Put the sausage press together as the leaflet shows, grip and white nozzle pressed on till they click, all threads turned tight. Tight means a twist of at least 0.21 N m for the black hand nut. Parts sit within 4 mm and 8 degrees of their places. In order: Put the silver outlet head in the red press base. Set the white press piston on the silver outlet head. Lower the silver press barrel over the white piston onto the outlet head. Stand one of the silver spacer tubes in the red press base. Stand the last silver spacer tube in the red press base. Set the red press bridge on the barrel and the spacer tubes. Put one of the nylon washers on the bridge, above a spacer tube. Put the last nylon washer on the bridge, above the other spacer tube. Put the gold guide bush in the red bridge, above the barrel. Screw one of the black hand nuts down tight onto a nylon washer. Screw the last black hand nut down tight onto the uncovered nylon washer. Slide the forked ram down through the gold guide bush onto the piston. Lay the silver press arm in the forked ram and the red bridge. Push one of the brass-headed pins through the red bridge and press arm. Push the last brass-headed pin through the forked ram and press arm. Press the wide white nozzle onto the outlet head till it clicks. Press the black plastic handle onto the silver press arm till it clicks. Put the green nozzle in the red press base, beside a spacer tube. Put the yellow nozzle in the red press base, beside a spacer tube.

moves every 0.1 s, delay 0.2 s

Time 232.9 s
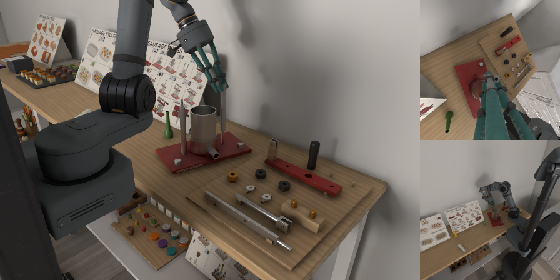C528 R508581494546585475571448453020e461498459

R500521500
R500516500
R500510500
R500505500
hold
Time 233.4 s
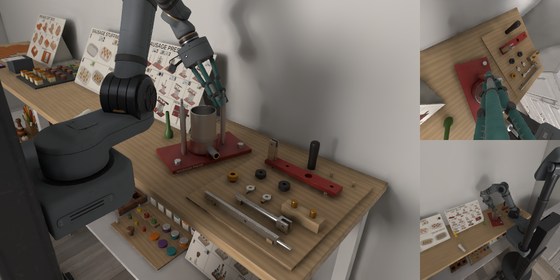C528 R508592494546585475571448453020e463500463

hold
hold
hold
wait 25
R500501500500500500513
hold
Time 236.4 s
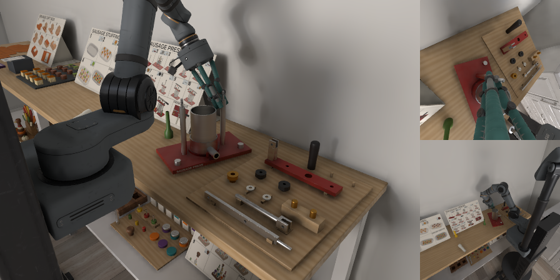C528 R508592494546585475571448453020e463500463

hold
hold
hold
hold
R498496502
R494488504
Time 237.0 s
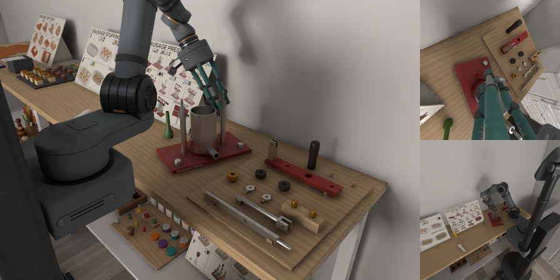C528 R508592494546585475571448453033e463500463

R491483505500500500540
R491483504501501500540
R497487502504506500540
R507493498509514500540
R517500493513522501500
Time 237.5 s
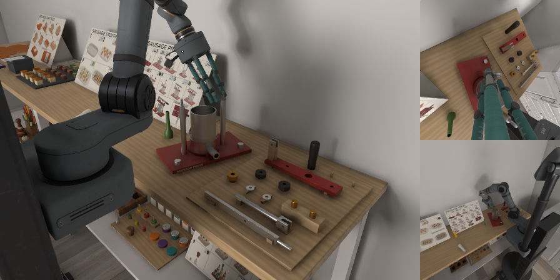C528 R505585496545586476571449451042e460498461

R525505489517529502500
R530508486520534502500
R532510485519536503500
R532511484517537504500
R533512485516538504500
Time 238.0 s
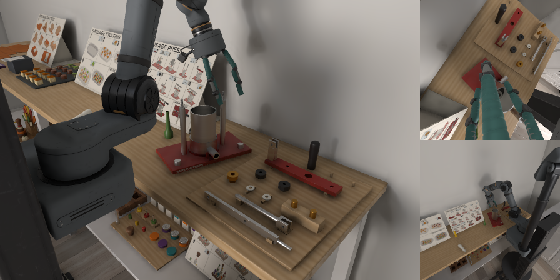C528 R516587491532593482536471411078e472497453

R534511483515538505500
R535512479513538506500
R537512475512538507500
R539511470510537507500
R539509464507531506500
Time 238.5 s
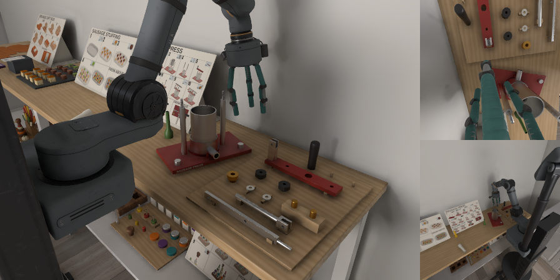C528 R535593481512599493467497406078e490501446

R537507458505522505500
R533506454503514503500
R528509452
R523513457500501500500
R516520468
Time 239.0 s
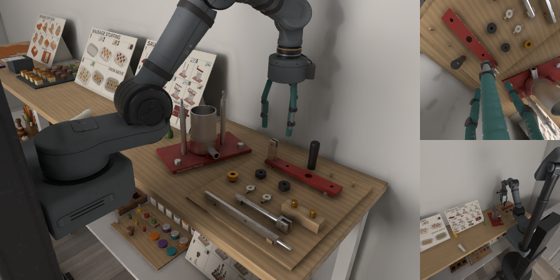C528 R557599457500600500429500430078e506506433

R511525479
R507529487
R504528492500500499500
R502525496
R501518498
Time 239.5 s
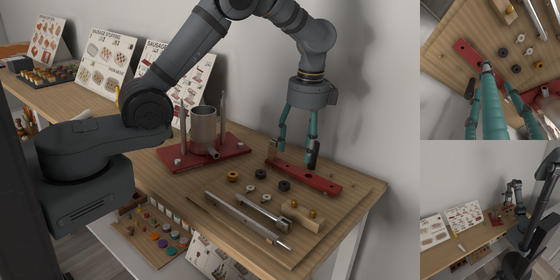C528 R563611446500600500429500430078e514510428

R500509500
hold
hold
hold
R501509501
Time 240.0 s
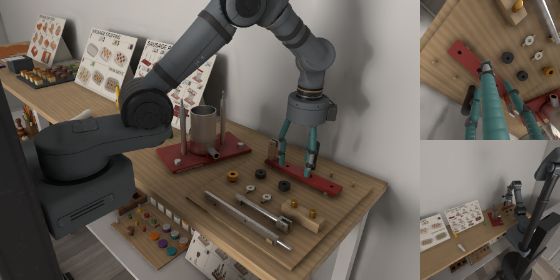C528 R563617445500600500429500430078e516512429

R501518501
R500520500
R500516500500500500460
R500509500500500500460
R500503500500500500460
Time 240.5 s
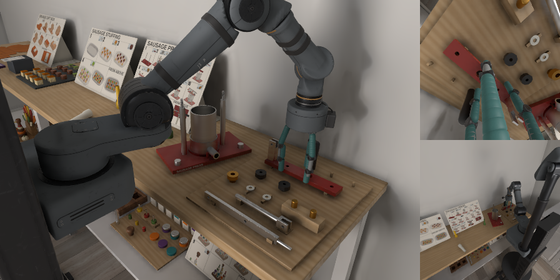C528 R563625445500600500429500430077e519516430

R501500500500500499460
R500500500500500499460
R500500500500500500490
R500500500500500500490
R500500500500500500490
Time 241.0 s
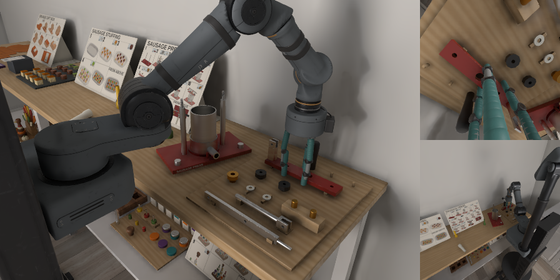C528 R563626445501600500429500430058e519516430

hold
hold
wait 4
R500499500
R498491500500499500500
R494482501500497500500
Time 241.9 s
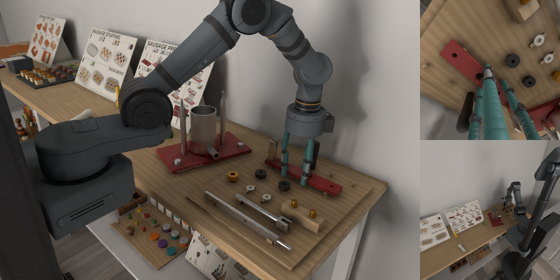C528 R563626445500600500429500430057e519516430

R483472503501490500500
R472465505500483500500
R463462506500478500500
R458462507500475501500
R456463507500473501500
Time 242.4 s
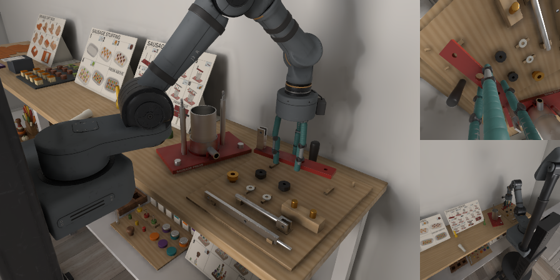C528 R552611447502600500448501415057e506504428

R455464507499473502500
R454465509499473502500
R455466510500474501500e461486486
R455467511500475501500e463490485
R455468513499475502500
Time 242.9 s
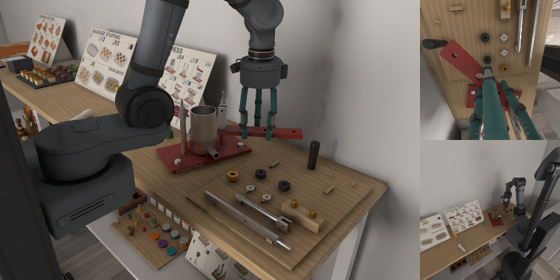C528 R528592451502600501496501400057e481492422

R454470519499476502500
R455474525500479501500
R458478531500483501500
R461483536500487501500
R467490539500491501500
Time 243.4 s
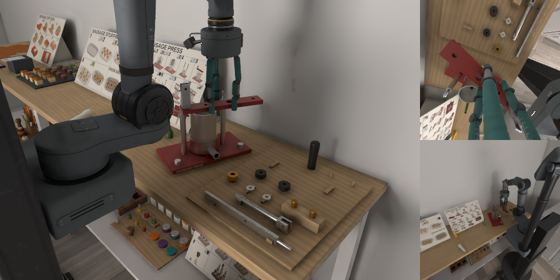C528 R503577462502600500537500407057e464490418

R472496538500494501500
R479502528500496501500
R487506517501497501500
R494504507
R499501501
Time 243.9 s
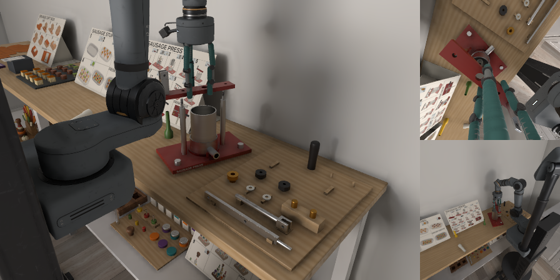C528 R490576478501600500547500412057e462490427

hold
hold
hold
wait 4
R500501500
R500502500
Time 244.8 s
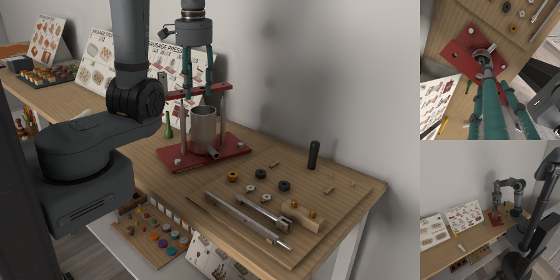C528 R489576479500600501547500412057e462490427

R500502500
R500502500
R500503499
R500503499
R500503500
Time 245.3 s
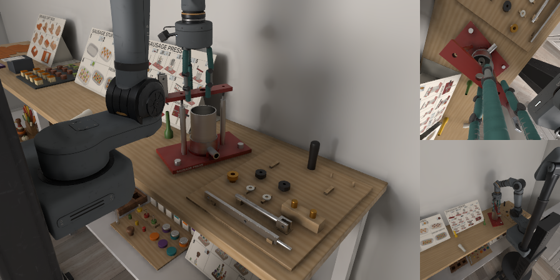C528 R490578479500600501547500412057e462490428

R500503500
R500502500
R500502500
hold
hold
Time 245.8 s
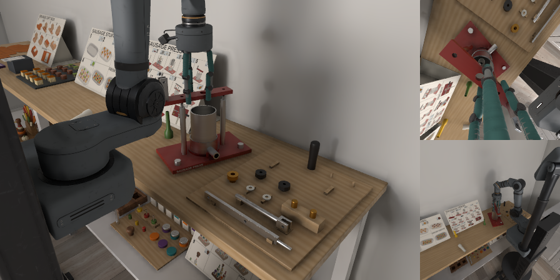C528 R490580479500600501547500412057e463490428

hold
R500506499
R500512499
R499512500
R500509500
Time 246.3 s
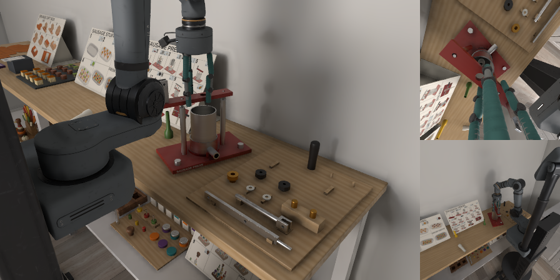C528 R490584479501600501547501412057e463490429

R500504500
hold
hold
hold
R500501500500500499516
hold
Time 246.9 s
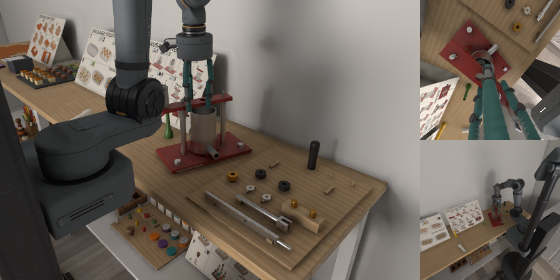C528 R490586479500600501547501412057e463491430

hold
hold
hold
hold
R500495500500499500467
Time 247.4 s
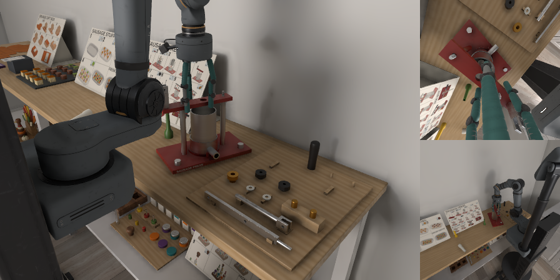C528 R490586479501600501547500412073e463491430

R500486500
R502481496500496500500
R507484490500488500500
R514490483500477500500
R520497476499466501500
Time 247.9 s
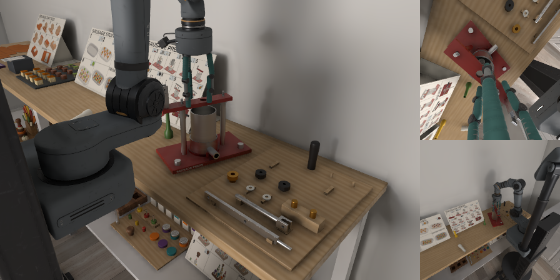C528 R491579477501600501555500416050e463490426

R523502471499460501500
R524505469499458500500
R523509469500458500500
R523514470500458500500
R524519470499457500500
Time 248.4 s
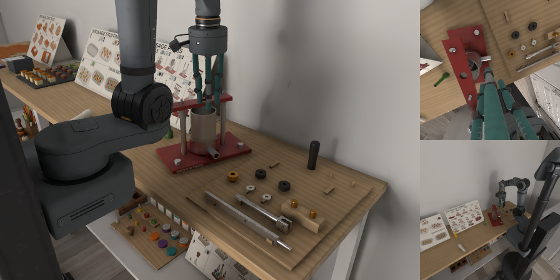C528 R502580463501600501594500467040e469490416

R524523470499457500500
R524529469500458500500
R524533469500458499500
R524537469500458499500
R523541470500458500500
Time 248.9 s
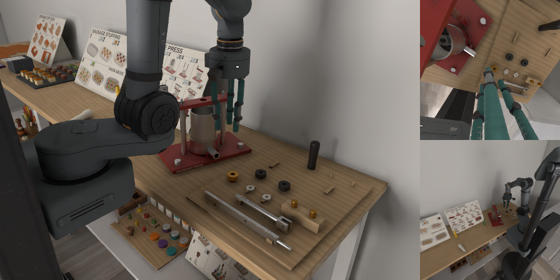C528 R517595445500600500585500552040e479491410

R521540473500461500500
R518536477500467499500
R514530482500475499500
R510524488500483499500
R506517493501490499500
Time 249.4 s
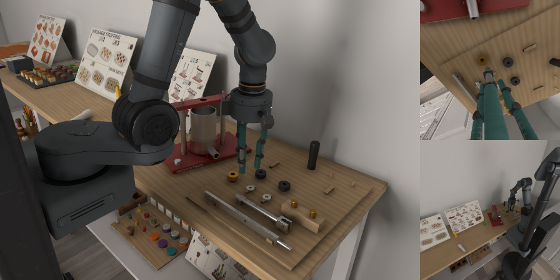C528 R527614432499600500538501592040e496497410

hold
hold
hold
hold
hold
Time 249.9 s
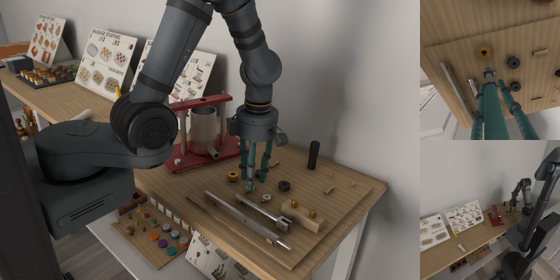C528 R529620429500600501526499596040e499499410

R500506500
R500512500
R500513500
R500510501
R500506500
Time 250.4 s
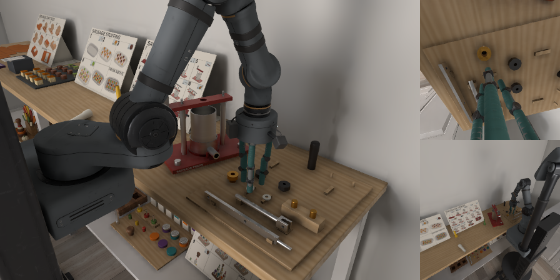C528 R529624430500600500526500596040e502501412

hold
hold
R500500500500500500460
hold
hold
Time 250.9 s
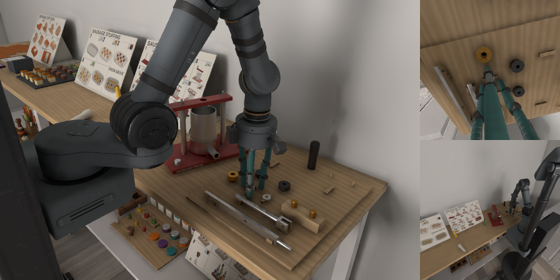C528 R529626430500600500527499596040e503502412

hold
hold
hold
hold
hold
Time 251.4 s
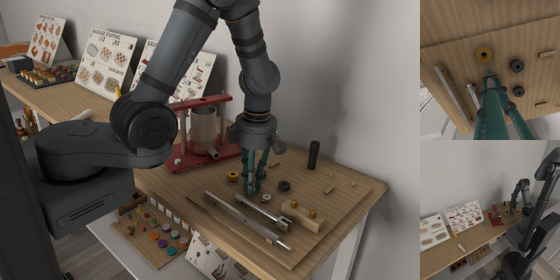C528 R529626430500600500527500596020e503502412

hold
hold
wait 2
R500498500
R498490502
R494480504
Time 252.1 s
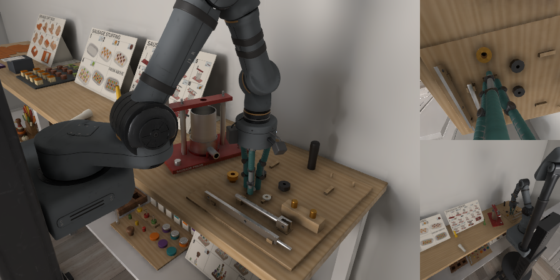C528 R529626430500600500527499596020e503502412

R485468509
R477460514
R472458517
R470458519499501501500
R469459520
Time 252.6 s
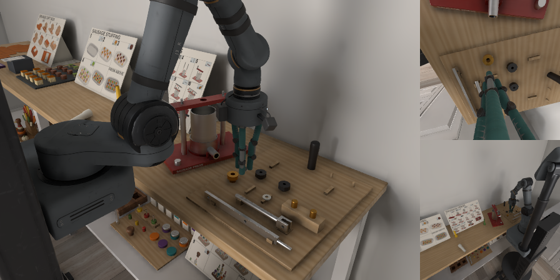C528 R520608435501600501527499596020e486493407

R468460521
R467461523500501501500
R467463526
R467467530
R467471534
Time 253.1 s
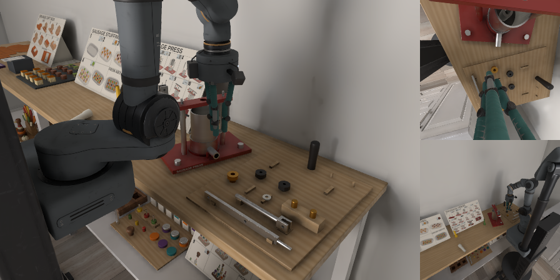C528 R502586447502600501528499596020e469490401

R468477538
R469483542
R471491543500501501500
R475497540
R483503529
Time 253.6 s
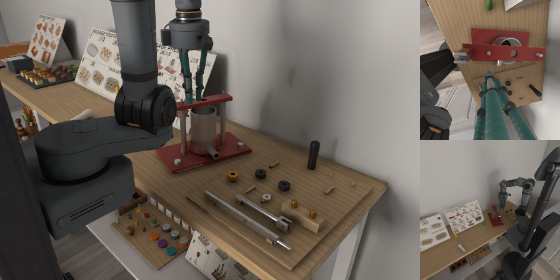C528 R484574469501600500529500596020e467490412

R489507518
R495506507
R499502502
hold
hold
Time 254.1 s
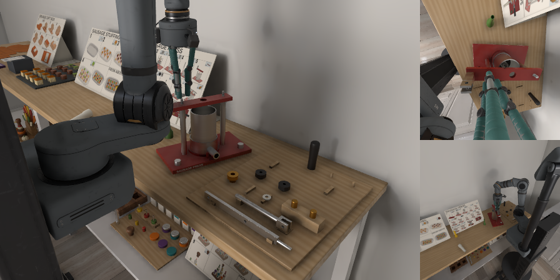C528 R479576476500600500529500596020e466490419

R500502500499500500500
R500503500499500499500
R500503500
R499503500
R499504500
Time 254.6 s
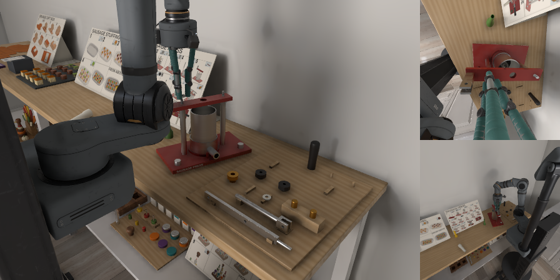C528 R479577476501600500529500596020e466490420

R500505500
R500504500
R500504500
R500503500
R500503500
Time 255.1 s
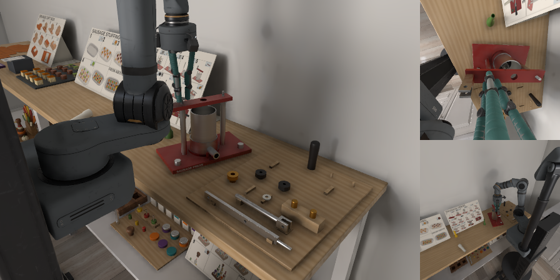C528 R479580476501600499529500596020e466490421

R500504500
R500505500
R501504500
R501503500
R500502500
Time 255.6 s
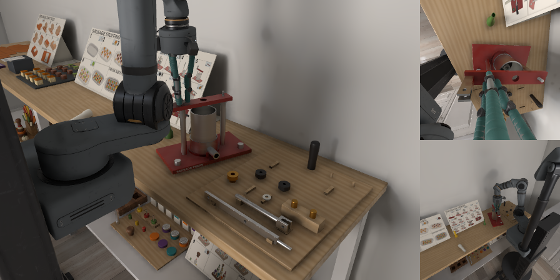C528 R479582476501600500529500596020e467490421

hold
hold
R500500500499500500512
hold
hold
hold
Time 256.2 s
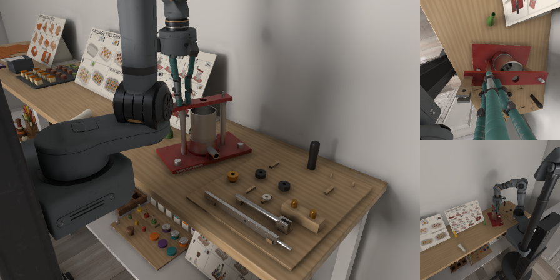C528 R479582476501600499529501596024e467490422

R500495500500500500508
R499485500
R503479497
R509478491
R519487482
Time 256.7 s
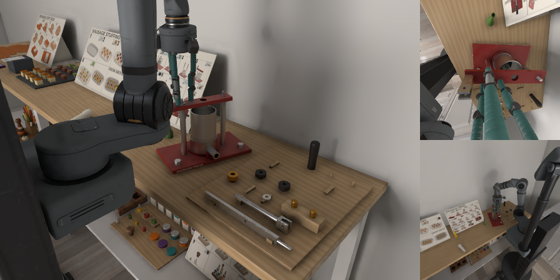C528 R479578476501600499529501596040e466490420

R529500472500499500500
R535512465
R537519464
R537524464500500500500
R536526465
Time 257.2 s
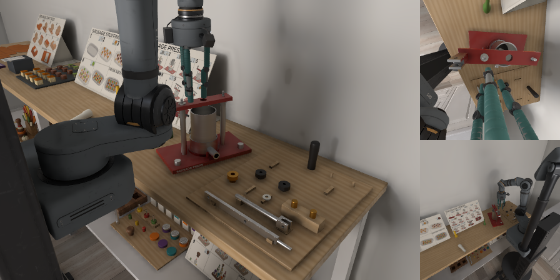C528 R493577463501600499528500596040e469490410

R536526465
R536527465500499500500
R535528465
R535528466501500499500
R535528467
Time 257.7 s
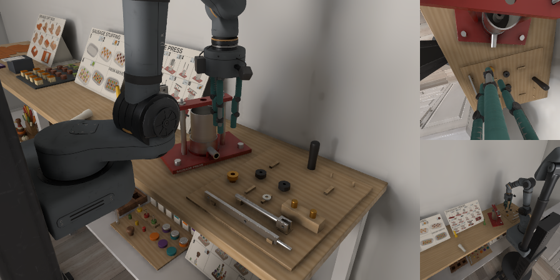C528 R514591444500600499527501596040e479491406

R534529467
R530529471500499499500
R525525477
R520523483
R516523485
